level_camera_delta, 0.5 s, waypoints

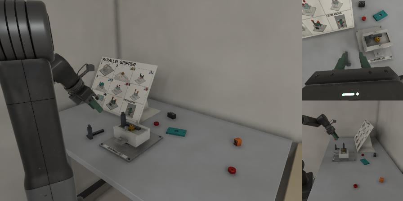R -222 338 771, 40 82 39, 70 0 -71, 40. Base. Camera 1284, 0 37 93, 100 0 0

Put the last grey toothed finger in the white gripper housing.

R463553500498505502500 B500500500
